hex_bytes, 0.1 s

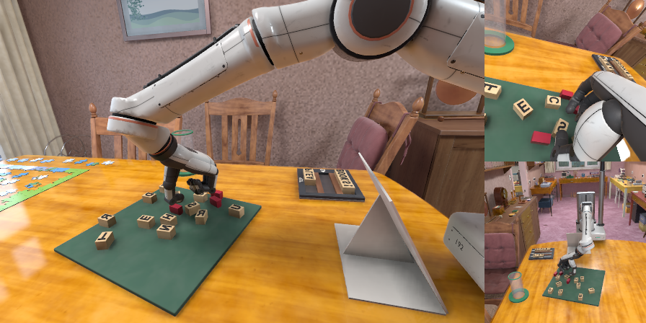R -160 323 590, -13 98 12, 73 1 68, 22, tips 24 36 155, 24 97 156, 9 62 105, -14 57 94, -30 56 84. Base. Camera 376, -1 35 94, 100 4 0

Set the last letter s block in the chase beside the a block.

7EF8038377FA80082FD76800800800800800800800800800800800800800800800800800800
